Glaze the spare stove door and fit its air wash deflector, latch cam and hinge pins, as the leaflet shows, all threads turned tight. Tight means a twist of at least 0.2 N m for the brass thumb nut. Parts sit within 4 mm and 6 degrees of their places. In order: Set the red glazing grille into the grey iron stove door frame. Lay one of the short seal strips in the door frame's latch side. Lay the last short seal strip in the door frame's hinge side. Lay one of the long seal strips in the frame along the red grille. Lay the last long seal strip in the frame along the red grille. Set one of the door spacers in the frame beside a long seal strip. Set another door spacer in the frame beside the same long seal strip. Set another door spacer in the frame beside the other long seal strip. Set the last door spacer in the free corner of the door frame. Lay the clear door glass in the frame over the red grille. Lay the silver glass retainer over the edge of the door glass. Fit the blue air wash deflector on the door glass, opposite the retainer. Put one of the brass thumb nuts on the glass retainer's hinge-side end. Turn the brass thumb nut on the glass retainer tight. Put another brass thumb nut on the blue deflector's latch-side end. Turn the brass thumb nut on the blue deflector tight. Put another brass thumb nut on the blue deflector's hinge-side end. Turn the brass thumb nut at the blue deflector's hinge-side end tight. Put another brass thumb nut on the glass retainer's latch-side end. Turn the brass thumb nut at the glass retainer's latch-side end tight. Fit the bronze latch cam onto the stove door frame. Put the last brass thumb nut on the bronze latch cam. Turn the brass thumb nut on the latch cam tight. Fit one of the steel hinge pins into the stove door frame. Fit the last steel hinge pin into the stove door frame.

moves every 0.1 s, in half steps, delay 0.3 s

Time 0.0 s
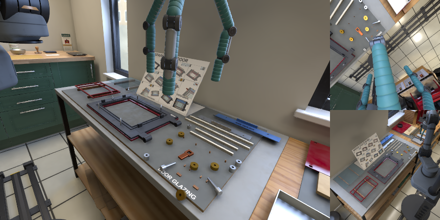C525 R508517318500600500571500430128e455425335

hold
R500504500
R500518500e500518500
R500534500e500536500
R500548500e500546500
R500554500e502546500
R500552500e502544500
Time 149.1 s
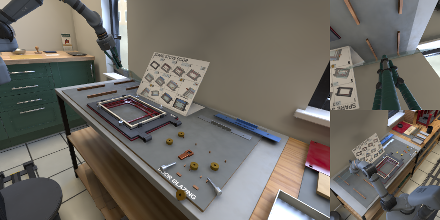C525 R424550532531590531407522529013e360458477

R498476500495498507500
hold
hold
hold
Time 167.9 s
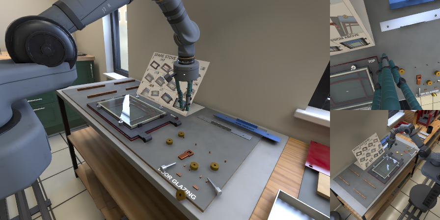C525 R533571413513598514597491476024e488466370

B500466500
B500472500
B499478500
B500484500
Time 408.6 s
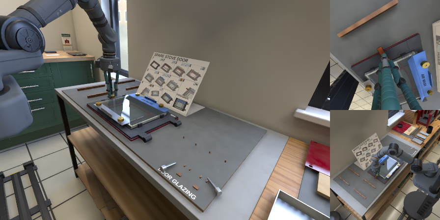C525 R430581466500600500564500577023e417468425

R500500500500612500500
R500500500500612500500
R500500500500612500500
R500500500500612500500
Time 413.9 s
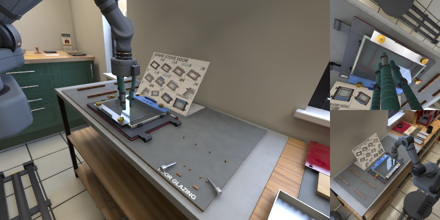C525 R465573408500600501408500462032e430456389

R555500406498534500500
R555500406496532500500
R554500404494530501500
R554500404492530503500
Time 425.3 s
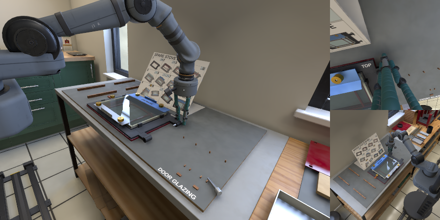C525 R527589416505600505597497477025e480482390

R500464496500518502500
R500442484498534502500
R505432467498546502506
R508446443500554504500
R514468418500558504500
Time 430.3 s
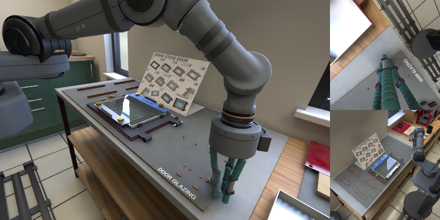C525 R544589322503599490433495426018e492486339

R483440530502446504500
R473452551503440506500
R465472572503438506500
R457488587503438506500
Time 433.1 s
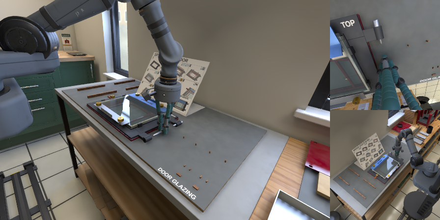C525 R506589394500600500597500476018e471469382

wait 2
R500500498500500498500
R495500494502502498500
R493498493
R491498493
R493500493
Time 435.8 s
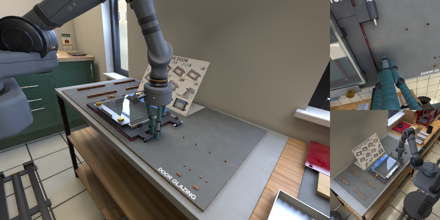C525 R498589385501600501597500475018e468465377

R491500493
R493500493
hold
hold
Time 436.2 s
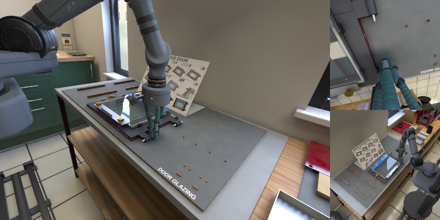C525 R496589384501600501597500475018e467464376

R498500498500500502510
R498500498500500500508
hold
hold
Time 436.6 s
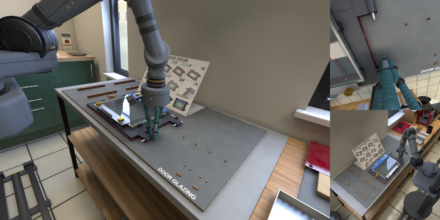C525 R496589383500600501597500475019e467464376

hold
hold
R500484500
R500464500
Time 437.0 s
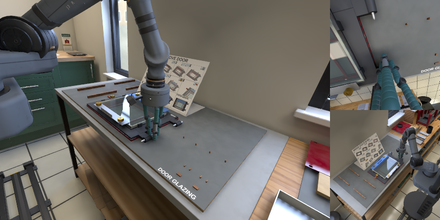C525 R496589383501600501597499475026e467464376

R500440496
R502424496
R507416493
R515412488500500502534
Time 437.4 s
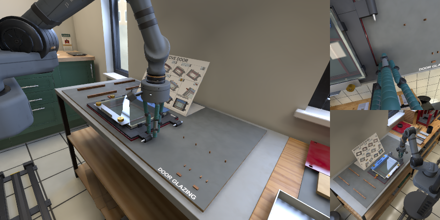C525 R496582383501600501597499475026e463459375

R522410480
R528408475
R531406471
R531410471
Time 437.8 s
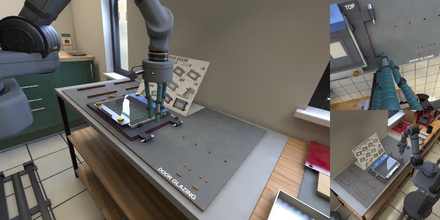C525 R498563380501600501597500475032e455450371

R526424475
R520442482
R513462489
R510476495
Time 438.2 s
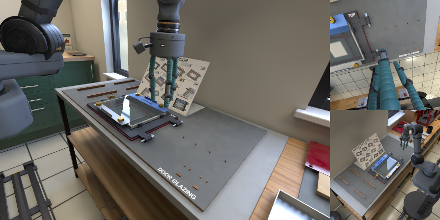C525 R504544375501600501597500475060e452445366

R506488497
R504494498
R502496498
hold
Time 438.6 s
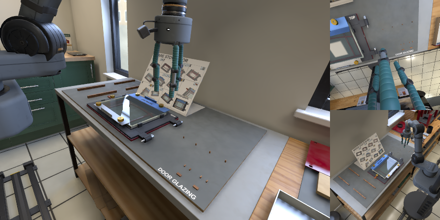C525 R506538373500600501597500475060e452444364

hold
hold
hold
hold
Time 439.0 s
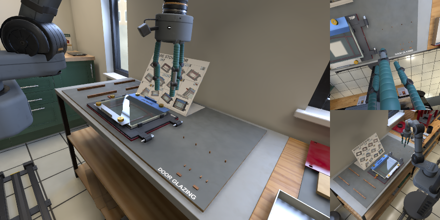C525 R506538373500600501597500475060e452444364

hold
hold
hold
hold
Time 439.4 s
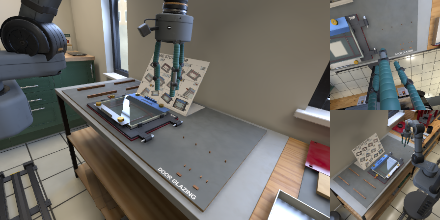C525 R506538373500600501597500475060e452444364

hold
hold
hold
hold
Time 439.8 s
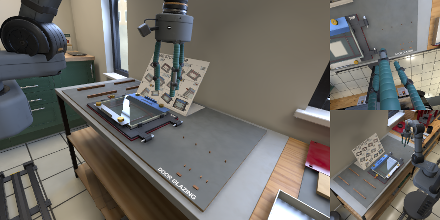C525 R506538373500600501597500475060e452444364

done
